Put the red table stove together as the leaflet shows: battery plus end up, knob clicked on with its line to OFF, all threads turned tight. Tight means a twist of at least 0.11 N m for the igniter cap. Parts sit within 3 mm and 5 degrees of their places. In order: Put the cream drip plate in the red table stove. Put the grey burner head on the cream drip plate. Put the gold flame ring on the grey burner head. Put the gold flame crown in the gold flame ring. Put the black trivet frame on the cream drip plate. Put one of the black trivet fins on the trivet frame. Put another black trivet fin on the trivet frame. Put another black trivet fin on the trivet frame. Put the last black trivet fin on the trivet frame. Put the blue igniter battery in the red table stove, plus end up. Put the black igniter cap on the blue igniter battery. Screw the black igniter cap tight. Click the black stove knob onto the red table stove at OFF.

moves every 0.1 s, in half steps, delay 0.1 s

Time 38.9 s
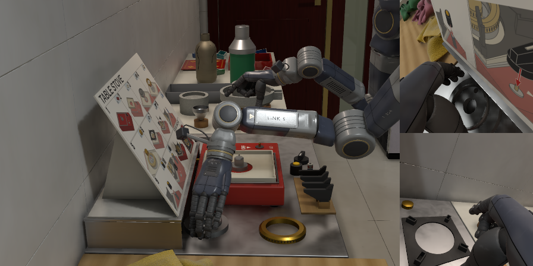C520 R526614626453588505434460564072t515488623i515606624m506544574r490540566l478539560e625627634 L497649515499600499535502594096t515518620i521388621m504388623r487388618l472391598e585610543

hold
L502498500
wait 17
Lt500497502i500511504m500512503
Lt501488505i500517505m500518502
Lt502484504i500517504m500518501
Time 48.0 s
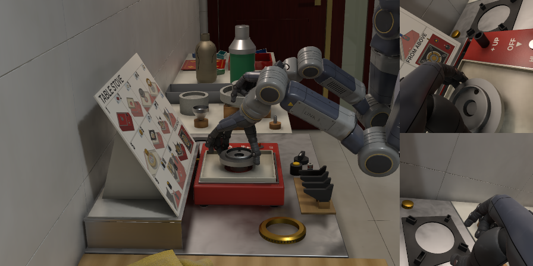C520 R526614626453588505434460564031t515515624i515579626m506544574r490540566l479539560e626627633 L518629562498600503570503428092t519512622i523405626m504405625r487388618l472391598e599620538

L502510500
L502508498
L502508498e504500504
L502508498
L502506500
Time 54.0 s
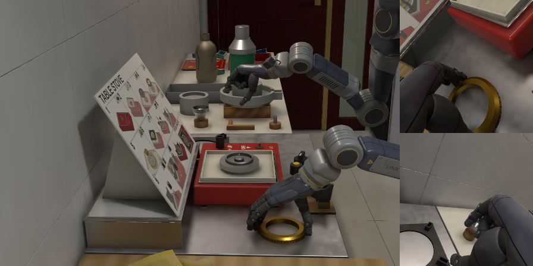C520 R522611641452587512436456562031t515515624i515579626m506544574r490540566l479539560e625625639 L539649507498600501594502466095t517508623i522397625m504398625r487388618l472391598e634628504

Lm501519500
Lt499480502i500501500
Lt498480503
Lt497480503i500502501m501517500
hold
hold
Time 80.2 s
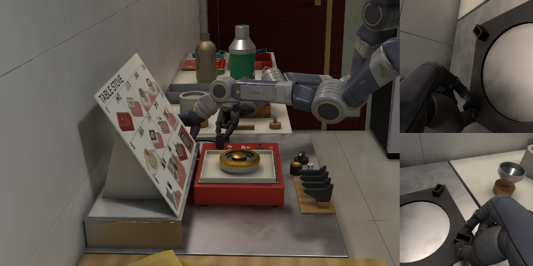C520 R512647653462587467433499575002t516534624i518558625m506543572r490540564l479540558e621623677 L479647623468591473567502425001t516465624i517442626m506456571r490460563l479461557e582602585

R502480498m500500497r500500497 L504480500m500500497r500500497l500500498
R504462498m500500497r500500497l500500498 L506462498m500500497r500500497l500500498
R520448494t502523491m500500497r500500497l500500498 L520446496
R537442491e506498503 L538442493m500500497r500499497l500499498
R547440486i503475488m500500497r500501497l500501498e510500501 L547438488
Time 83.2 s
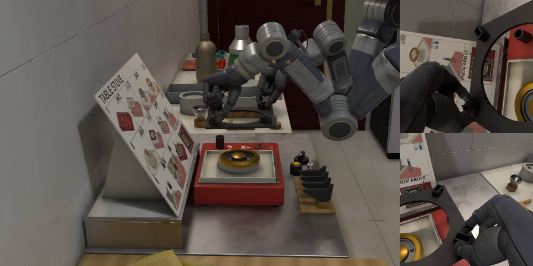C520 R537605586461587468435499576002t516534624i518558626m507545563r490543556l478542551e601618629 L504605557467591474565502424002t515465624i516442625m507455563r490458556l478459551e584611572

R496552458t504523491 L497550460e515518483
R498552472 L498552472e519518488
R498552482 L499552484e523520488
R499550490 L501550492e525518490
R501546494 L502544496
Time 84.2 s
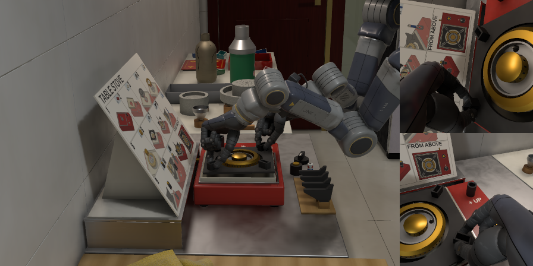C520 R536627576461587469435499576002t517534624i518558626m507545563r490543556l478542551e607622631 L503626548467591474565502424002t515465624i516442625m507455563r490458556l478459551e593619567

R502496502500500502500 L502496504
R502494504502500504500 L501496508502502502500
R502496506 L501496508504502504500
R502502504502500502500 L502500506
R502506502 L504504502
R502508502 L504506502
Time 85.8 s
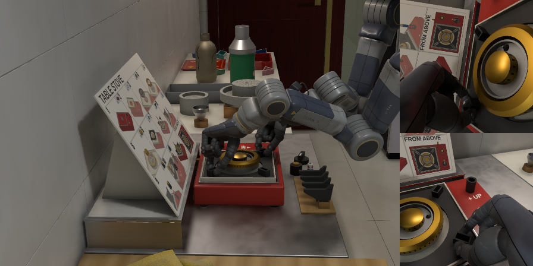C520 R536632577460587470436496576002t517534624i518558626m507545563r490543556l478542551e609623633 L503631548465591476564505424002t515465624i516442625m507455563r490457556l478459551e596620565

hold
R504498500 L504498502
R504496498 L504496500
hold
L504496500
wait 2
R502498500t503518494i501481492 Lt503481493i503520492
Rt501506498i500493498 Lt501494498i501507498
Rt500499500i501501500 Lt500501500i500499500
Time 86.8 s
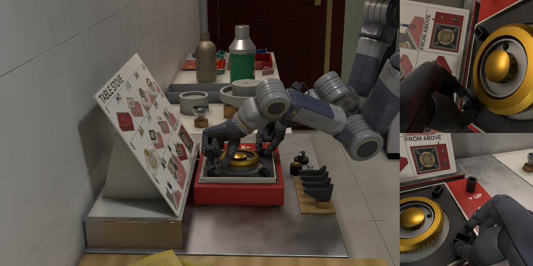C520 R536632576460586470436496576003t516533624i516558625m507545563r490543556l478542551e609623632 L503631548465591476564504423002t515465624i516441626m507455563r490457555l478459551e596621565

Rt501498500i502502500 L502498502t500502500i500498500
Rt501497500i501503500 Lt500503500i500497500
Rt501496500i501504500 Lt501504500i500496500
Rt499494500i499508499m500499505r500498504l500499501 Lt500507500i499493500m500501505r500502504l500500503
Rt499496500i498506499m500498507r500499503l501498505 Lt500505500m500501504r500501503l500501503
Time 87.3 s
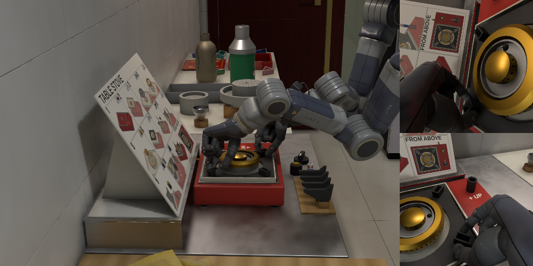C520 R536632576460587470436496576011t517528624i518564626m507544564r490543557l478541551e609623632 L503631548465591476564504423011t515472624i515435626m507456564r490458556l478459551e596621565

Rm500498507r500498507l500499504 Lm500501508r500502507l501502506
Rt498499500i498501500m500500506r500500504l500499503 Lr500501504l500501504
Rt498499501m500501504r500500504l500500502 Lm500499504l500500503
R502498502m500500502r500500502 Lm500500502r500500502l500500502
R502498502t498499501m500501502r500500502l501500502 L502496500m499500502
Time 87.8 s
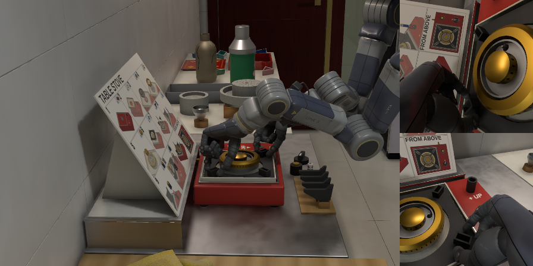C520 R536631576460586470436496576015t516526624i515568625m507543573r490541564l478540557e609623632 L503631548465591476564504423015t515474624i515432626m507456572r490460563l478460557e596621565

Lm499500502r500500502
Rr500499501l500500502 Lm500500502r500500502l501500501
Rt498499500r500499501 L502498502r500500502
Rr500499501
Ll500501501
hold
L502498502
Rl501499501 L502498504
Rt498499499
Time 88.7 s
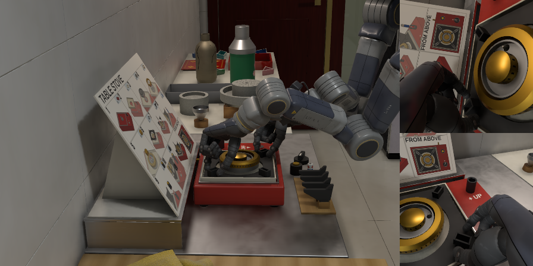C520 R536631576460587470436496576015t515526625i515568625m507544574r490540566l478540559e609623632 L503631548465591476564504424015t515474624i515432626m507457574r490460566l479461560e596620566

hold
hold
Rt498499500
Rt500503500i500496500 L502490502
L502472502
Rt500504500 L507452489500498500500
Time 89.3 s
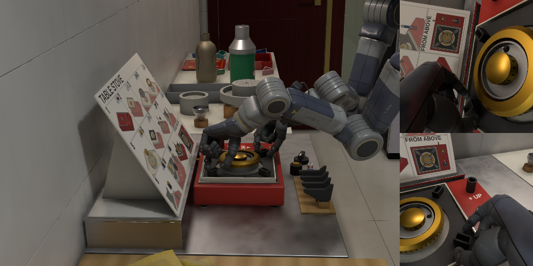C520 R536631576460587470436496576015t515526624i515567625m507544574r490540566l479539560e609623632 L503630549465591476564504423015t515474624i515432626m507457574r490460566l479461560e596620566

Rt500502500i500498500l500500499 L513440467502494498500
Rt501510498i502490498m500500498r500501498l500501498 L521442442504492498500e454476498
Rt502518495i503482494m500500497r500500497l501500497 L527450419506490498500e453476488
Rt502522493i503479492m500500497r500500497l501500497 L532460405506488498500e454478476
Rt499496501i498506501m499500502r500500502l500500502 L534468401506488498500e455478466
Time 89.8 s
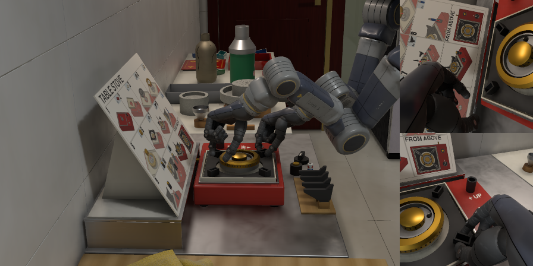C520 R536631576460587470436496576003t516533623i516559624m507544573r490540564l479539558e609623632 L507617537468592477568506427015t515474624i515432626m507457574r490460566l479461560e586615565

Ri499507502m499500502r500500502l500500502 L536472401506488498500e454478460
Rt500495501i499507502 L536476401506488498500e456476454
R502492502i499503501m500500501r500500501l500500501 L534478401506488498500e459474447
R502480502i499500500 L534480399506488498500e463472441
R502470500500498500500t500500501i500499499 L536480399506488498500e466470435
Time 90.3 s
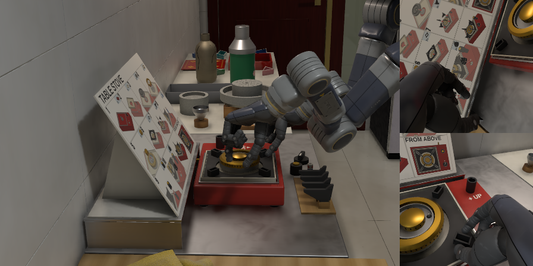C520 R536630576460587470436496576011t515529624i515565626m506544574r490540566l479539559e608622632 L517609507472594479577509437015t515475624i515432626m507457574r490460566l479461560e572608550

R504468498502494502500t500501500 L536482399504488498500e472470430
R507472493506488503500 L536482401504488498500e478470428
R511480489508480505500 L536482401504488496500e485472421
R513486485511474507500 L536482401504488496500e508484407
R516490479511468507500 L536484401504488498500e522490404
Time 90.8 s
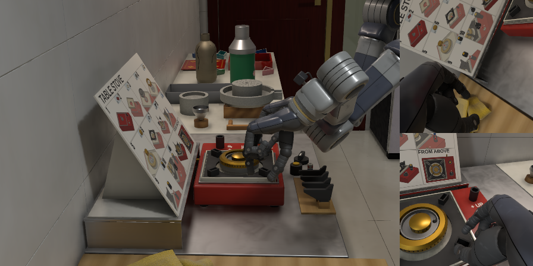C520 R537624575461587470429492570009t515530624i515563625m506544575r490540566l479539560e607622631 L525605481477595481583509445015t515475624i515432626m507457574r490460566l479461560e567601534

R520492474513464509500 L533486413504490500500e518482422
R522494472515462511500 L526486432502492500500
R520494472515460511500 L517488458
R520496470515458511500
R522498470517458511500 L502496500500498500500
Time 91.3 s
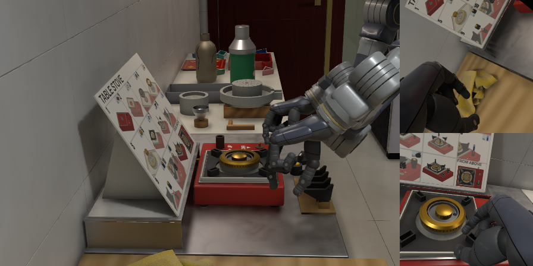C520 R542622566464588469410476537009t515530624i515563625m506544575r490540566l479539560e610624636 L533602460480596482587509452015t515475624i515432626m507457574r490460566l479461560e571596515

R524500470517458509500
R523498468515458509500
R522500470517458509500
R522500470517458509500
R520500470517458507500
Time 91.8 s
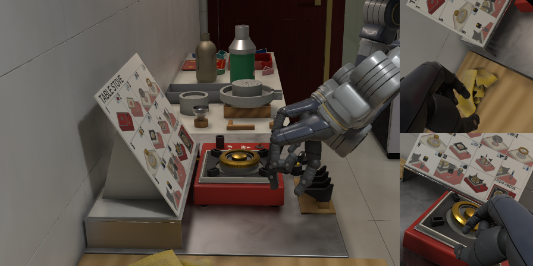C520 R548622557469590470406466494009t515530624i515563625m506544575r490540566l479539560e612625640 L533602460480596482588509453015t515475624i515432626m507457574r490460566l479461560e571596515

R520502470516458505500
R521502468516456505500
R519502468516456505500
R520502470516458503500
R520504470518458502500
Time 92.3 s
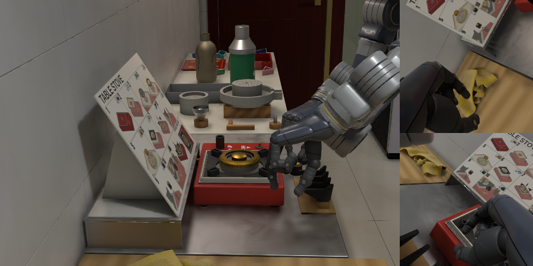C520 R554623549476593474419466453009t515530624i515563625m506544575r490540566l479539560e608624640 L533602460480596482588509453015t515475624i515432626m507457574r490460566l479461560e571596515

R520504470518456500500
R520506470516456499500
R520506472516458499500e457478490
R520506472516458499500
R520508470516456497500
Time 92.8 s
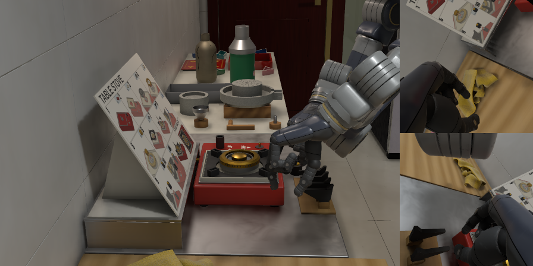C520 R559625540485597482445476420009t515530624i515563625m506544575r490540566l479539560e598619637 L533602460480596482588509453015t515475624i515432626m507457574r490460566l479461560e571596515

R518510470514458495500
R518510474513460493500
R516510477511462493500
R514510481509466493500
R511512485508472495500
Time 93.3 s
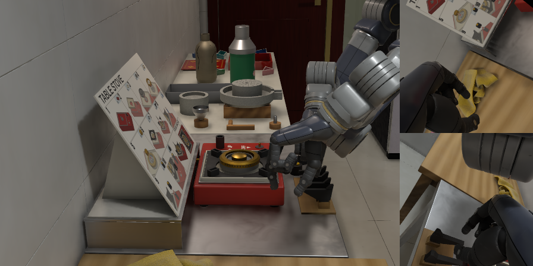C520 R563628534495599490475489404009t515530624i515563625m506544575r490540566l479539560e590612632 L533602460480596482588509453015t515475624i515432626m507457574r490460566l479461560e571596515

R509516489506476496500
R507514493504484496500
hold
R502500502
hold
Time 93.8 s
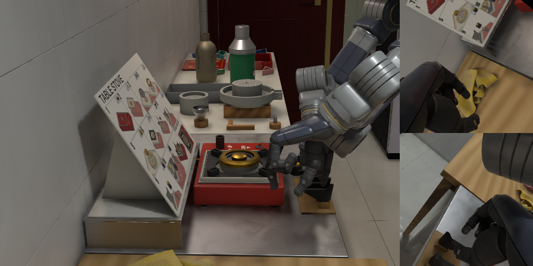C520 R565631531500600495493495400009t515530624i515563625m506544575r490540566l479539560e587608628 L533602460480596482588509453015t515475624i515432626m507457574r490460566l479461560e571596515

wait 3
R502500504
hold
R502498504
hold
hold
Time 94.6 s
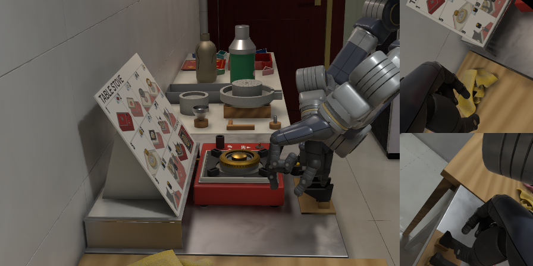C520 R565631531500600495493495400009t515530624i515563625m506544575r490540566l479539560e587609629 L533602460480596482588509453015t515475624i515432626m507457574r490460566l479461560e571596515

R498512500
R494524499
R496532498
R500532500
R502522502
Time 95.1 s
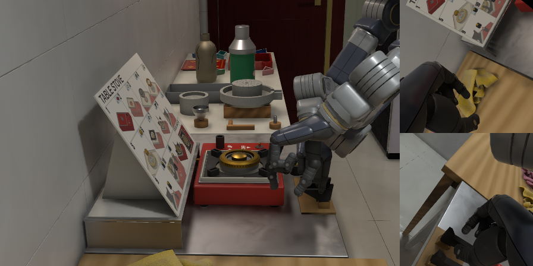C520 R564638531500600495493495400009t515530624i515563625m506544575r490540566l479539560e588610629 L533602460480596482588509453015t515475624i515432626m507457574r490460566l479461560e571596515

R502508502500502502500
R502498502
hold
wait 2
Rt500505500i500497501
hold
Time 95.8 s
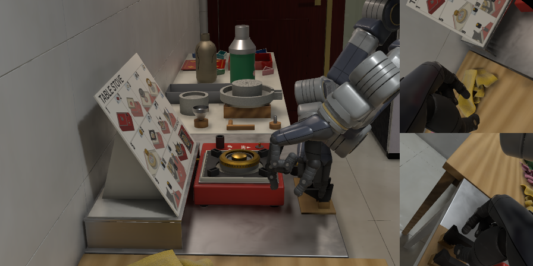C520 R564639531499600495492495400009t515530624i515563625m506544575r490540566l479539560e589611629 L533602460480596482588509453015t515475624i515432626m507457574r490460566l479461560e571596515

Rt500505500i501496500
Rt500505500i501494500
Rt500505500i501494500
Rt499505500i500495500
Rt500502499i500497499
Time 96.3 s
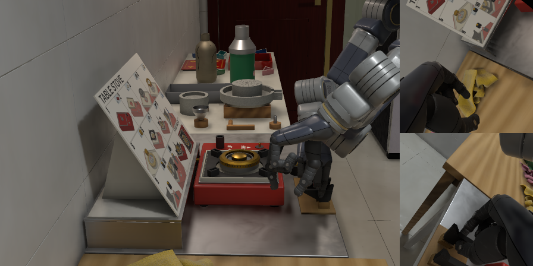C520 R564639531499600495492495400000t515537625i516557626m506544575r490540566l479539560e589611629 L533602460480596482588509453015t515475624i515432626m507457574r490460566l479461560e571596515

Rt501508497i501491497m500500498r500500499l500500499
Rt502514494i503485494m500500497r500500497l501500497
Rt502518493i503483493m500500497
R502490502m500500497r500500497l501500497
R502474502i503483493m500500497r500500497l501500497
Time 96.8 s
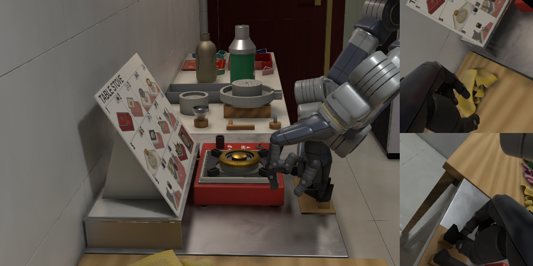C520 R564639531499600495492495400000t515538624i516555626m506544572r490540564l479539557e589611629 L533602460480596482588509453015t515475624i515432626m507457574r490460566l479461560e571596515

R496458504500506500500m500500497r500500497
R489450509500516500500m500500497r500500497l500500498
R479448514500524500500m500500497r500500497l500500498
R467454519500530498500
R462460521500534498500t503517494m500500497r499501498l500501498
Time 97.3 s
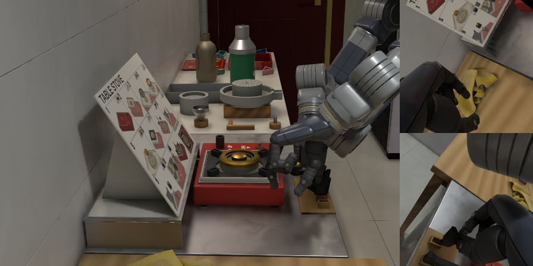C520 R560628533499600495479495402000t515538624i518555626m506544567r491540559l479539553e586608629 L533602460480596482588509453015t515475624i515432626m507457574r490460566l479461560e571596515

R458466524500534500500
R456468526500534500500m500500497
R454470526500534500500t504517494m500501498r500501499l500501499
R452474526500534500500
R452476526500534500500
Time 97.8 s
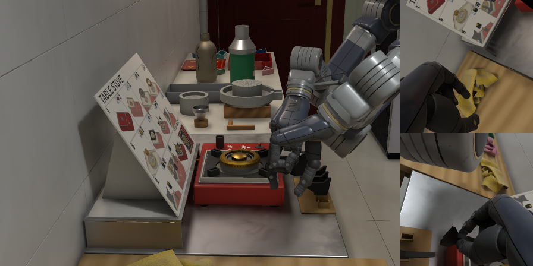C520 R547619539498600495449495414000t515538624i518555626m506545563r490541557l479541551e583606629 L533602460480596482588509453015t515475624i515432626m507457574r490460566l479461560e571596515

R452480528500534500500r500501499l500501499
R452486528500534500500
R456496526500532500500
R464508521500528500500e494496504
R477514514500518500500
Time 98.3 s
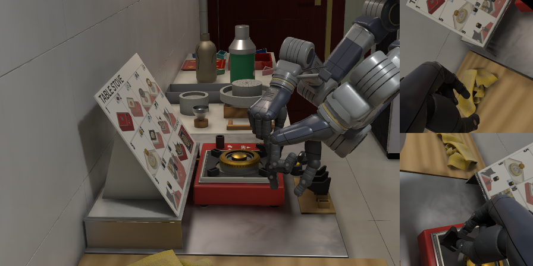C520 R534616546498600496425496434000t515538624i518555626m506545563r490542556l478542550e582604629 L533602460480596482588509453015t515475624i515432626m507457574r490460566l479461560e571596515

R491508507500508502500
Rt505517494r500501500
hold
hold
hold
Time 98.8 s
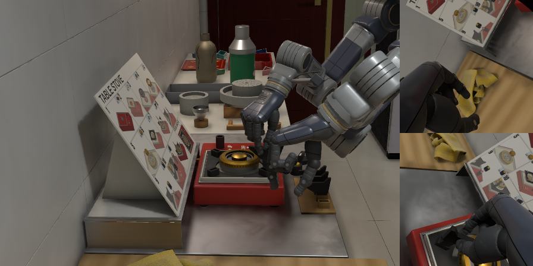C520 R532618547497600496421495439000t516538624i518555626m506545563r490543556l478542550e582604629 L533602460480596482588509453015t515475624i515432626m507457574r490460566l479461560e571596515

hold
R502496504498506500500
R502494504498512502500
R502494502498514504500
R502496502500512504500
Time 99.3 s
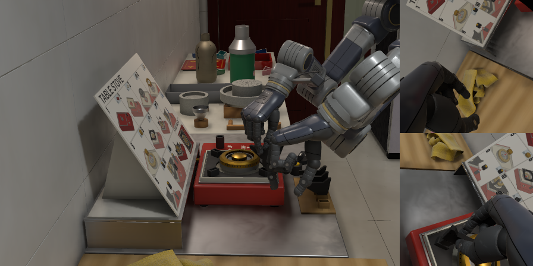C520 R532618547496600495418494444000t516538624i518555626m506545563r490543556l478542550e582604629 L533602460480596482588509453015t515475624i515432626m507457574r490460566l479461560e571596515

R502502502500508502500
R502508502
R502510504
R502508504
R502508502
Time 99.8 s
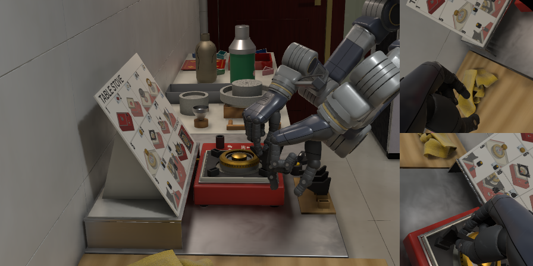C520 R531619547494600496415493448000t516538624i518555626m506545563r490543556l478542550e583605629 L533602460480596482588509453015t515475624i515432626m507457574r490460566l479461560e571596515

R504512502
R504516502
R502510502
R502508502t505517494
R502506502
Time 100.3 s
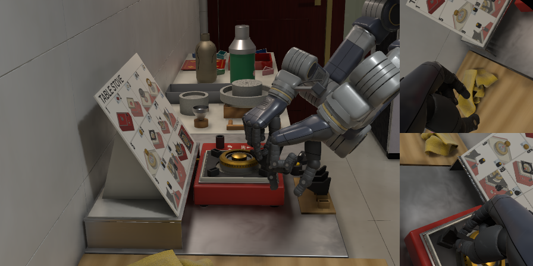C520 R531622547494600496415493448000t516538624i518555626m506545563r490543556l478542550e584607630 L533602460480596482588509453015t515475624i515432626m507457574r490460566l479461560e571596515

R502504502
hold
hold
Rt504513495i501487494
Rt501504499i500495499
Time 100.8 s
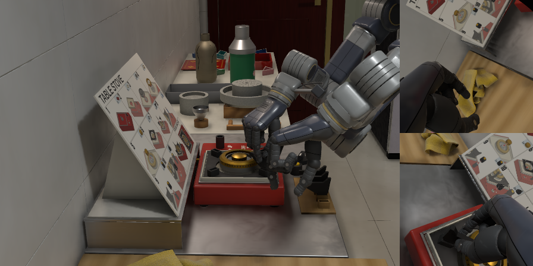C520 R531623547494600496415493448000t517538624i518555626m506545563r490543556l478542550e584607630 L533602460480596482588509453015t515475624i515432626m507457574r490460566l479461560e571596515

Rt500499500i500501500
Rt500498500i500502500
Rt500497500i500503500
Rt501496500i500504500
R502498502t499494500i498506500m500499505r500500503l500498504
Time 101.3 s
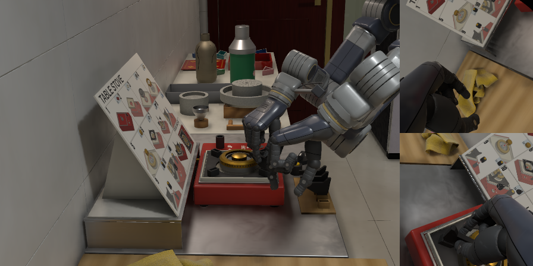C520 R532623547494600496415493447003t517534625i518559626m506545563r490543556l478542550e584607630 L533602460480596482588509453015t515475624i515432626m507457574r490460566l479461560e571596515

Rm500499506r500499504l500499503
Ri498503500m500500506r500498507l501498506
Rm500500502l501499503
Rm500500502r499501503l500500502
Ri499500499m500500502r500500502l500500502
